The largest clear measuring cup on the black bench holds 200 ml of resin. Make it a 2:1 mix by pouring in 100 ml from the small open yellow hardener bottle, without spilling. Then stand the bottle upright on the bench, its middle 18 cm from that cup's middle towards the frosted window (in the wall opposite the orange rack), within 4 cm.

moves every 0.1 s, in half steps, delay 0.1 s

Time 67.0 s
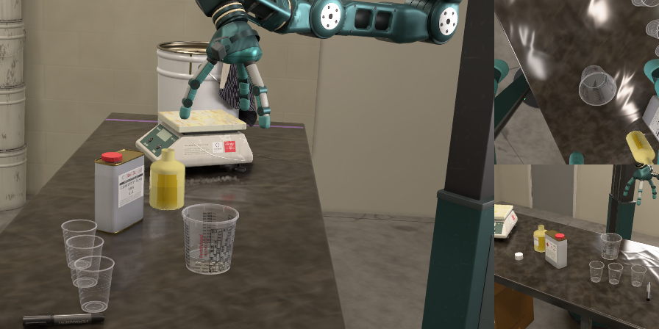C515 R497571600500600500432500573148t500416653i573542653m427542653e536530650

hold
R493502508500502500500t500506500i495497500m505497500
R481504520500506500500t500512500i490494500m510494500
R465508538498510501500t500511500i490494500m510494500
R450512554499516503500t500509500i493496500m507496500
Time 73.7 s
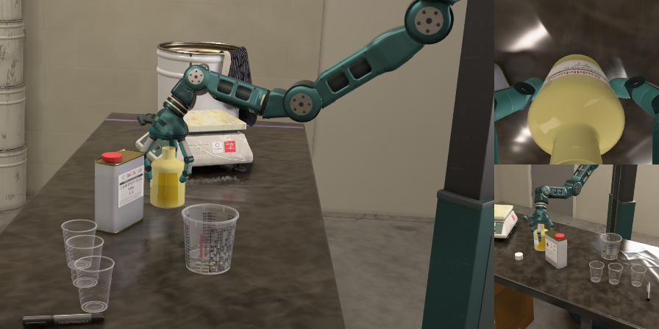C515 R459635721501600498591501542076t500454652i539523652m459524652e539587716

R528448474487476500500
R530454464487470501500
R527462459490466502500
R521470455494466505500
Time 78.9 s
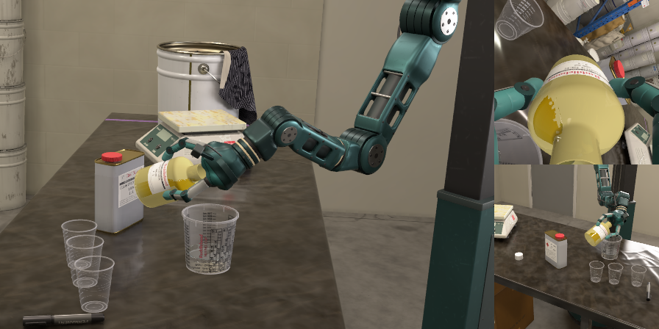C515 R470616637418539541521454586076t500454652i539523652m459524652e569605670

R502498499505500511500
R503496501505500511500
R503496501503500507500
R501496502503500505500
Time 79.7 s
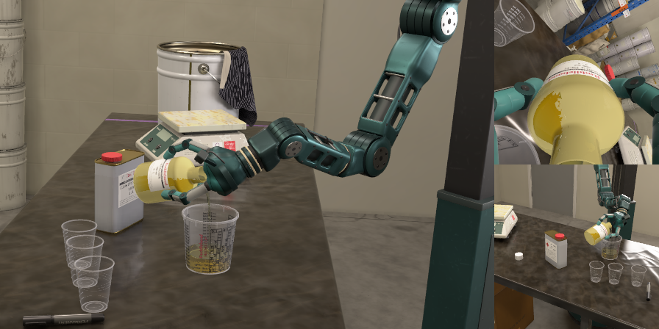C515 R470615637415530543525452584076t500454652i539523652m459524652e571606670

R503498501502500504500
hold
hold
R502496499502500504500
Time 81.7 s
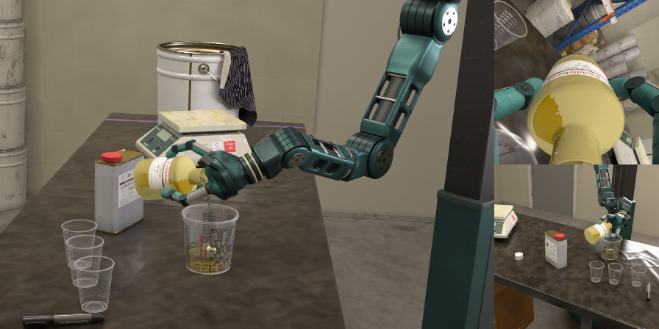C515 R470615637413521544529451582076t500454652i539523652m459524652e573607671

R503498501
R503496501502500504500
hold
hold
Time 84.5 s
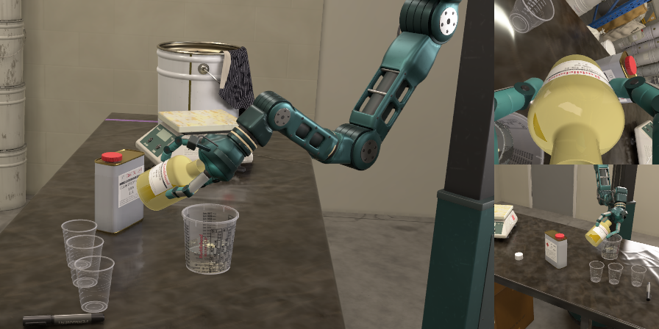C515 R471615637425554538514458589076t500454652i539523652m459524652e565602669

hold
R503500501503500505500
R503500501505500511500
R503502501507500514500
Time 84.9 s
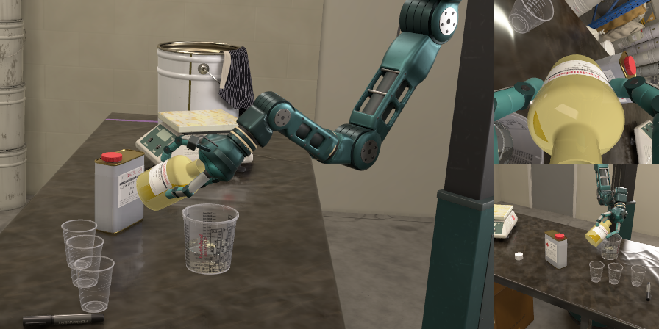C515 R471615637423552538516457589076t500454652i539523652m459524652e566603669

R500502500508500516500
R500500500508500518500
R502498499508500518500
R503500501508500516500
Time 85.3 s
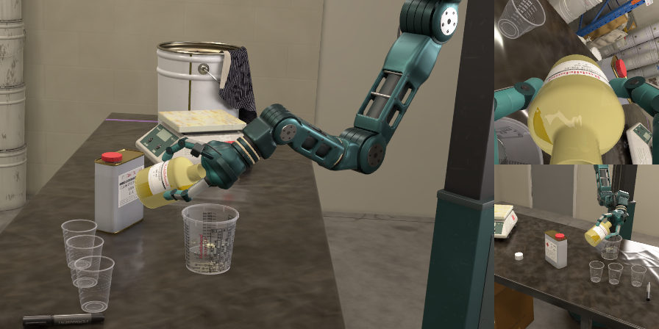C515 R470616637418540541521454586076t500454652i539523652m459524652e569605670

R503498501508500516500
R503496501507500514500
R502496499507500514500
R502496499506500513500
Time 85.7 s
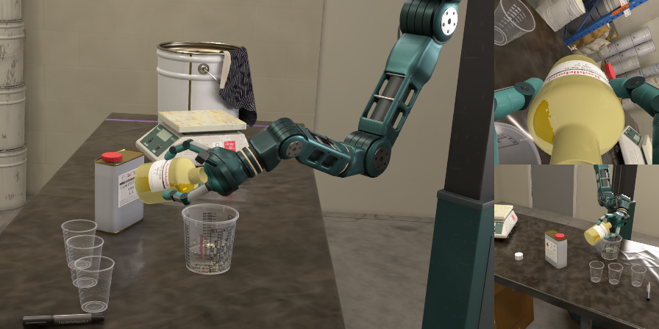C515 R470615637414528543526452584076t500454652i539523652m459524652e572607671

R502498499507500510500
R503496501503500507500
hold
hold
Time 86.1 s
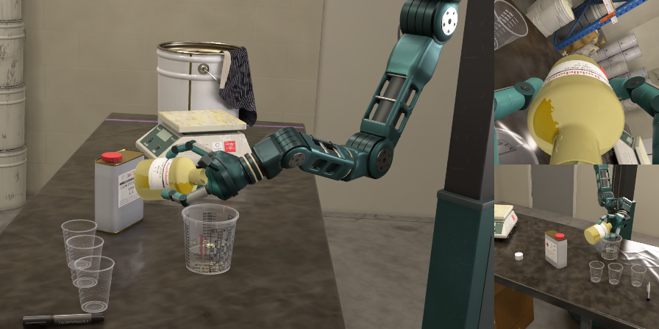C515 R470615637413522544529451582076t500454652i539523652m459524652e573607671

hold
hold
hold
hold
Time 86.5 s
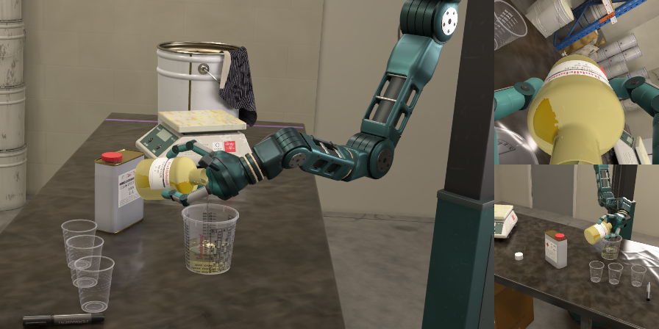C515 R470615637413522544529451582076t500454652i539523652m459524652e573607671

hold
hold
hold
hold
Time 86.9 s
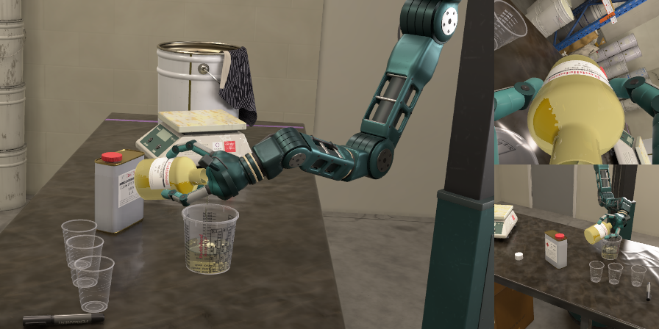C515 R470615637413522544529451582076t500454652i539523652m459524652e573607671

hold
hold
R500498500500500500500
R500498500497500495500
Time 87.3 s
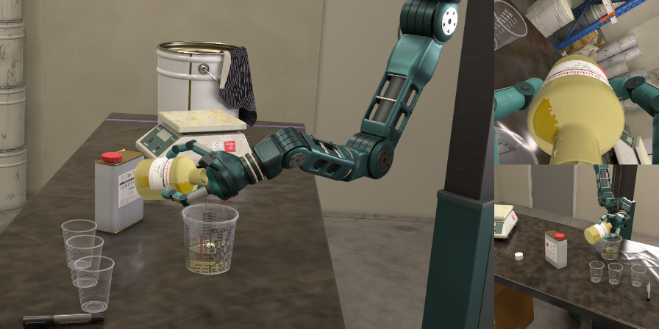C515 R470615637413522544529451582076t500454652i539523652m459524652e573607671

R501498502495500489500
R501498502493500486500
R501498502492500484500
R502496499492500484500
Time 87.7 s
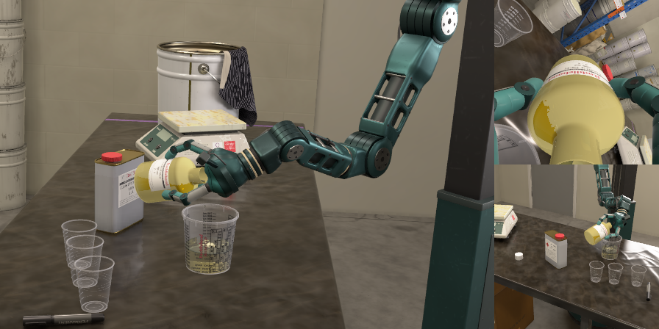C515 R470616637415532542525452584076t500454652i539523652m459524652e571606670

R502496499491500485500
R503496501491500485500
R503494501492500484500
R502492499492500484500
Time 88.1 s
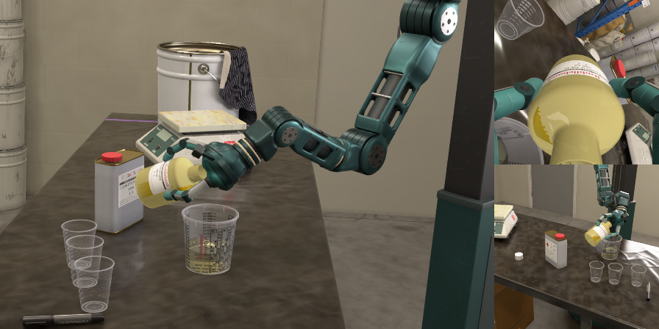C515 R471616637421546539518456588076t500454652i539523652m459524652e567604670

R502492499492500484500
hold
R503496501498500496500
hold
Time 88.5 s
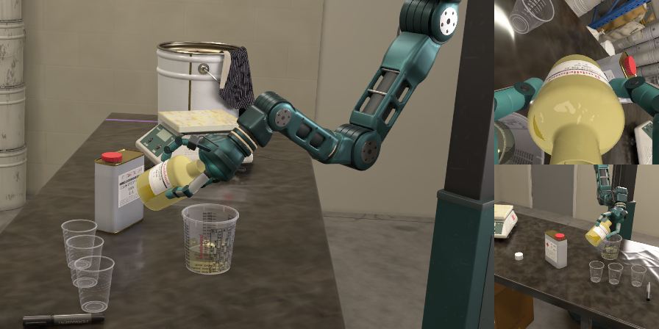C515 R471615637425554537514458590076t500454652i539523652m459524652e565602669

hold
hold
hold
hold
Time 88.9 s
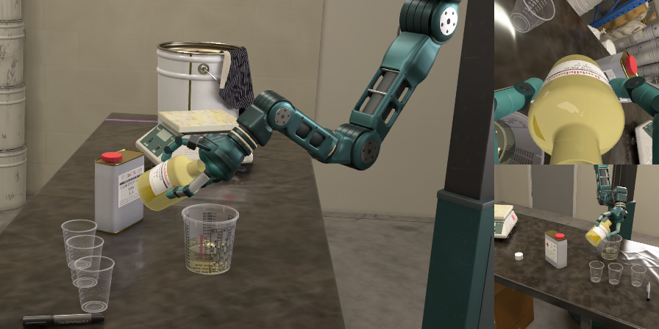C515 R471615637425554537514458590076t500454652i539523652m459524652e565602669

hold
R503494501496504497500
R503488501492506493500
R504482503486510489500
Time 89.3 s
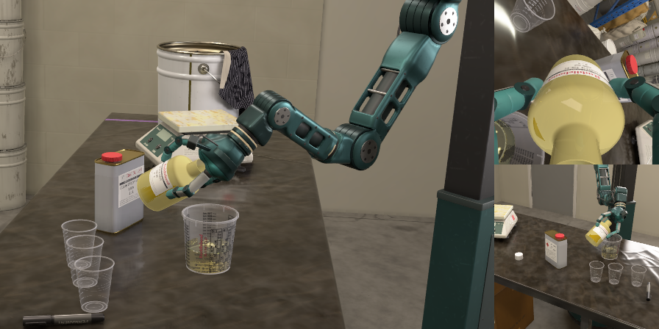C515 R471615637427556538515459590076t500454652i539523652m459524652e563601669

R506480504482514486500
R510474502480518485500
R512470503478520486500
R516470501476522487500
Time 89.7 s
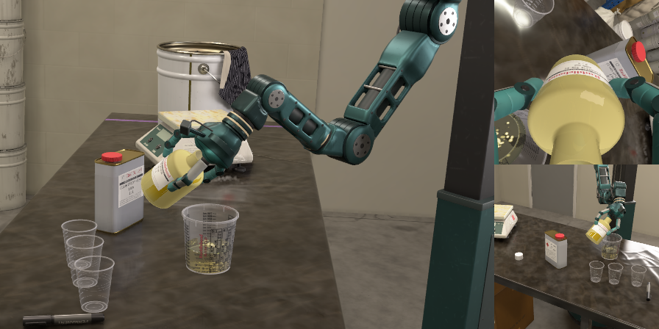C515 R473611638438569536522470593076t500454652i539523652m459524652e559597667

R519470498476524487500
R519468493475522489500
R523468492475522489500
R526468490476522487500
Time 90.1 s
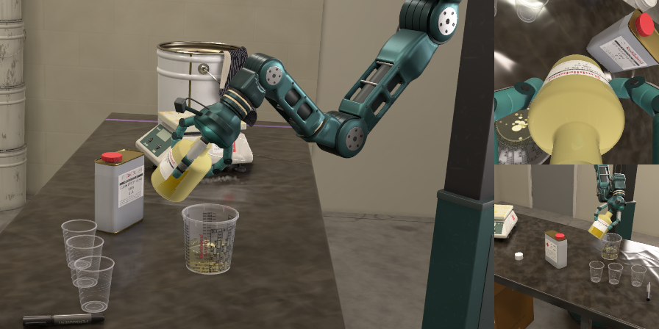C515 R477605637450581532535485592076t500454652i539523652m459524652e555594666

R529468486476520487500
R532468483474520488500
R537468480474520486500
R544470475474518486500
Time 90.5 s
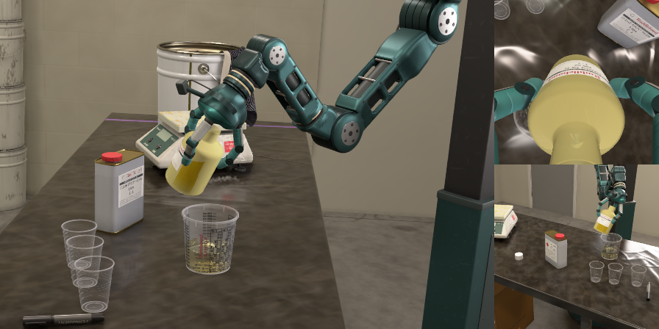C515 R483599633464591522548498587076t500454652i539523652m459524652e553591664

R550472470475514483500
R563478464474510481500
R573488464475506481500
R581508466482498480500
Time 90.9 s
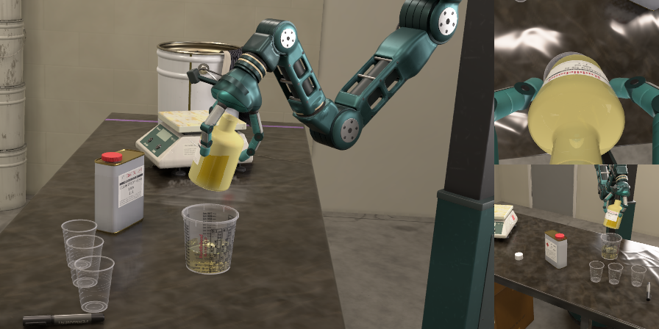C515 R498595625479598504558509581076t500454652i539523652m459524652e554591662

R583526475487490482500
R579544485493484486500
R573556495499482487500
R565566503502482490500
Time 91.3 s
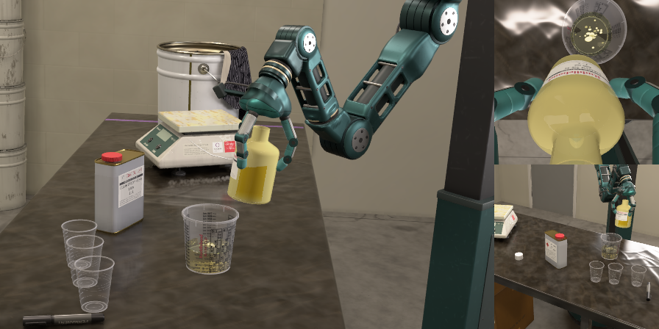C515 R513602620489599496552509585076t500454652i539523652m459524652e562598665

R560572510503482492500
R554576517503484492500
R548578522504486494500
R539572522504490494500
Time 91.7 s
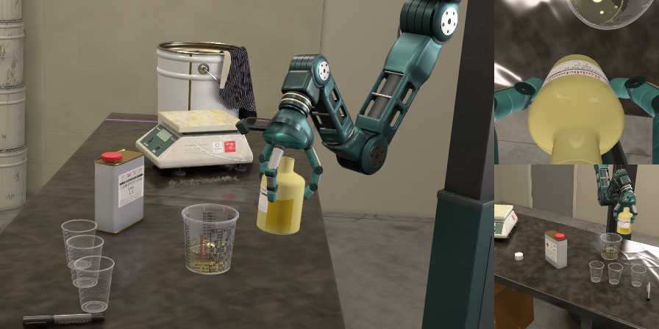C515 R526619623496600498541504591076t500454652i539523652m459524652e573608673

R529564520502494495500
R520554515503498496500
R514546511
R508534507
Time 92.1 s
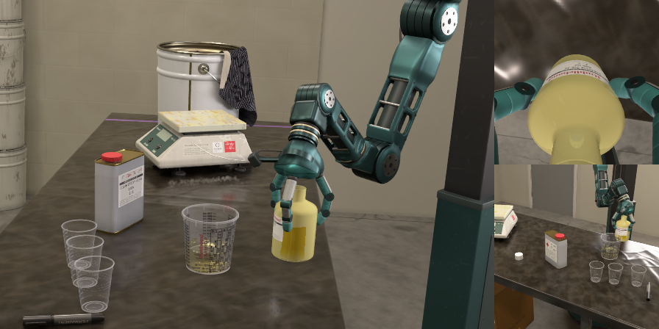C515 R532632626499600500537501593076t500454652i539523652m459524652e580613679

R504526505499500498500
R502518504
R501510502500500500500
R501506502
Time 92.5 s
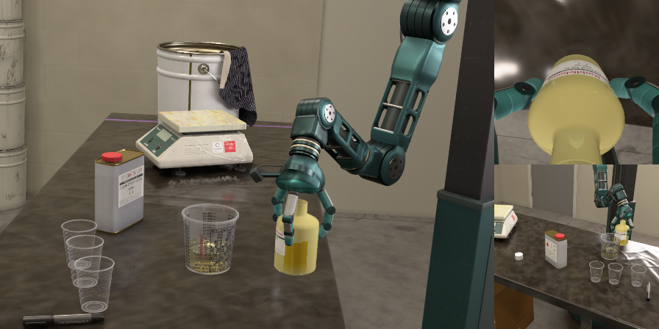C515 R533638627500600500537500593076t500454652i539523652m459524652e582614681

hold
R500500500
hold
hold
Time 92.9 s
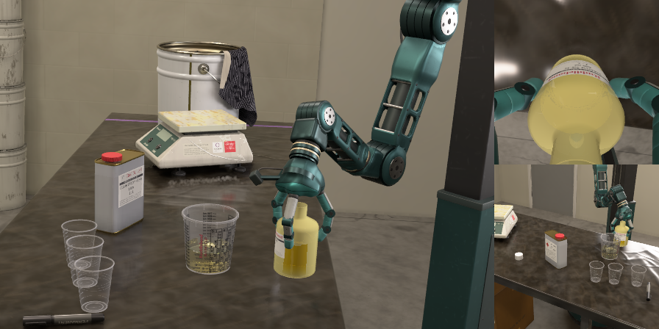C515 R533639627500600500537500593076t500454652i539523652m459524652e583614682

R500500500t500527493i467481488m534481488
Rt500510499i488493498m512493498
Rt500499500i500500501m500500501
Rt500499500i501501500m499501500
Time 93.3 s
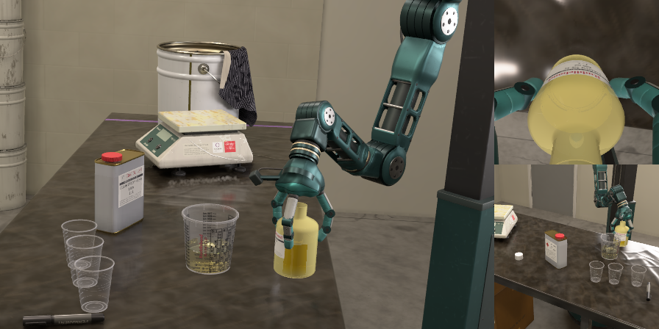C515 R533639627500600500537500593078t500453652i540523652m459524652e583614681

Rt500499500i501501500m499501500
Rt500498500i501501500m499501500
Rt500495500i505503500m496502500
Rt500492500i508505500m493504500
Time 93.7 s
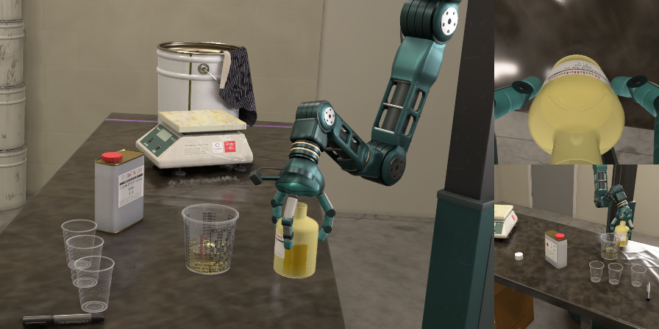C515 R533639627500600500537500593084t500450652i543525653m456526653e583614681

Rt500494500i506504500m495503500
hold
R501498502t500498500i502501500m498501500
R501486502t500493500i506504500m494504500
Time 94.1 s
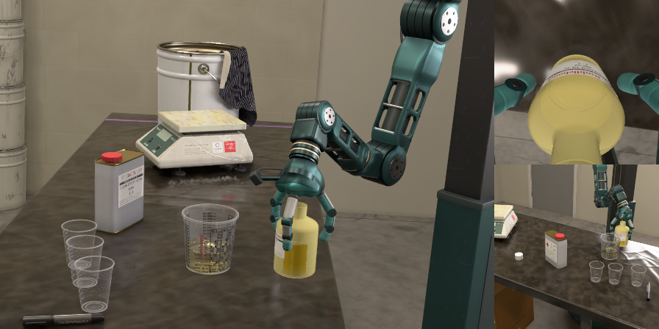C515 R533639627500600500537500593097t500444652i549528653m451528653e583614682

R500470500t500487500i511506500m489506500
R500452500t500485500i513508500m487507500
R502438499
R502422499
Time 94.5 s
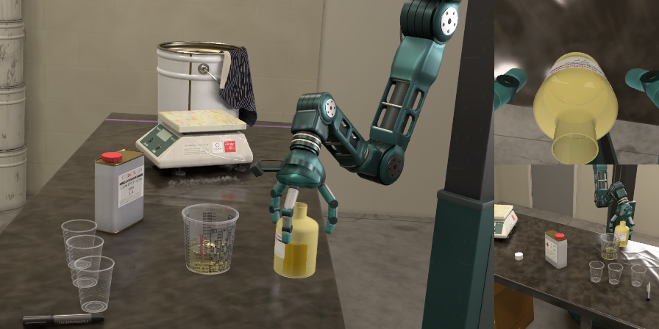C515 R533632628499600500537501593123t500430653i560535653m440535653e579612678

R496412497500500500500
R482412484496500506500
R469422472490500511500
R467432471488500512500
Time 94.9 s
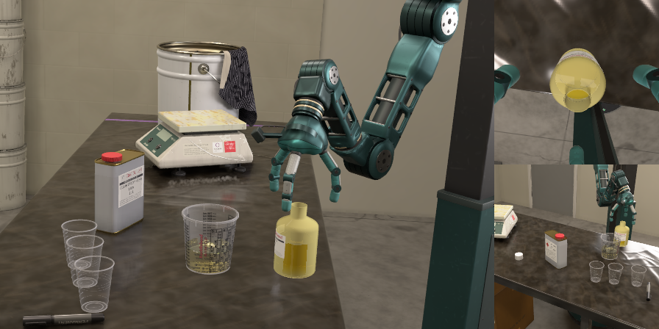C515 R530613625496600497537504593129t500427653i563536653m437536653e570606671

R471442476490500511500
R480456481493500508500
R487468486496500506500
R493484494497500504500
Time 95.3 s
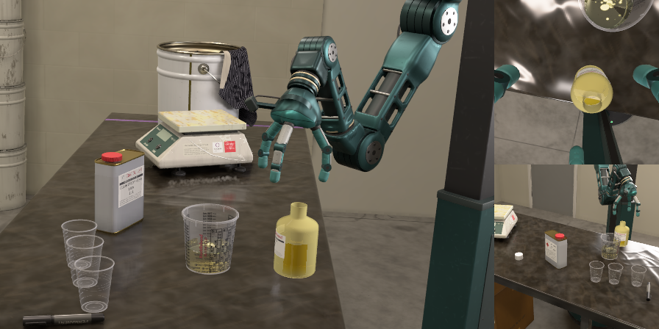C515 R524602620489599490537513592129t500427653i563536653m437536653e565601666

hold
hold
hold
R500498500
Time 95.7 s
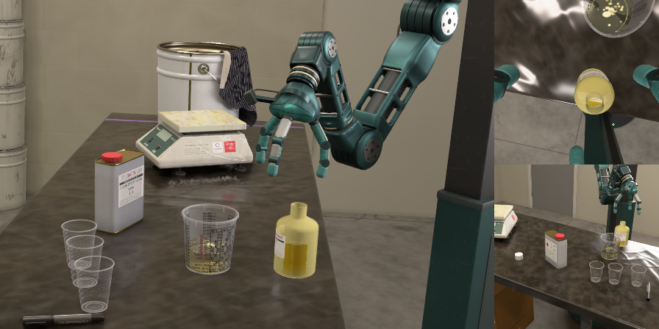C515 R524601620488599490537514592129t500427653i563536653m437536653e565601666

hold
hold
hold
hold
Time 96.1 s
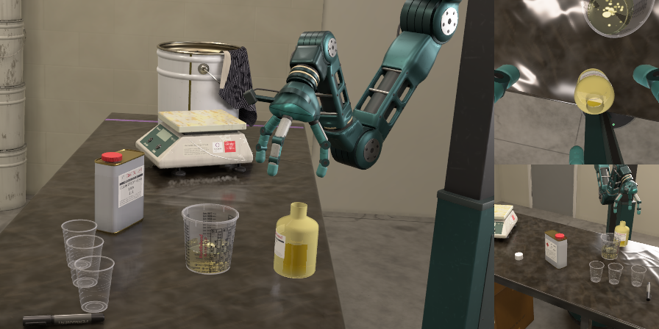C515 R524601620488599490537514592129t500427653i563536653m437536653e565601666

hold
hold
hold
hold
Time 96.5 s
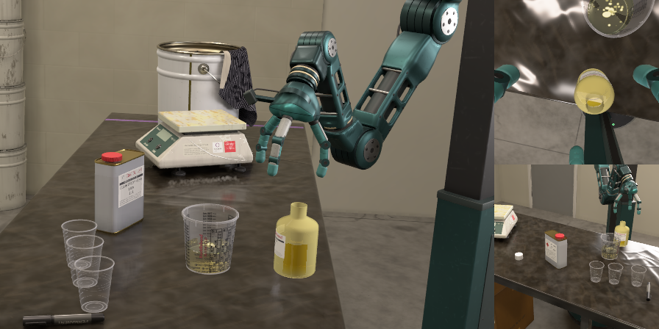C515 R524601620488599490537514592129t500427653i563536653m437536653e565601666

hold
hold
hold
hold
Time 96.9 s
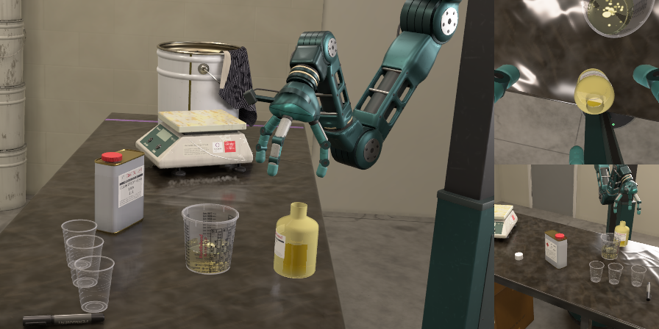C515 R524601620488599490537514592129t500427653i563536653m437536653e565601666

done
